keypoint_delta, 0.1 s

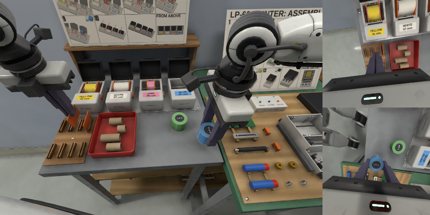R 132 356 221, 0 100 0, -7 0 100, 50. L -275 343 287, -1 99 11, 100 0 6, 2. Base. Head 12 49. Camera 427, 0 75 66, 100 0 0

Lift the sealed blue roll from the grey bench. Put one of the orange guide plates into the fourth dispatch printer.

R506477505477499506478500488 L526469514495499499504499499 B500500500
